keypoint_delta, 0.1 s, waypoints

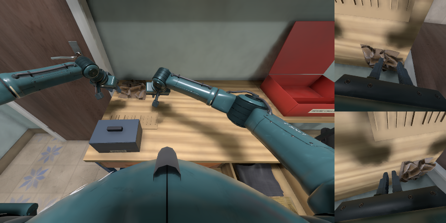R -66 433 496, -22 84 49, -97 -17 -15, 10. L -283 406 510, 7 88 47, -99 0 14, 38. Base. Head 0 49. Camera 1297, 0 75 66, 100 0 0

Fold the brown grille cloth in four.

R469517521496500500496499500 L497533531500499501500499501 B500500500 E504497
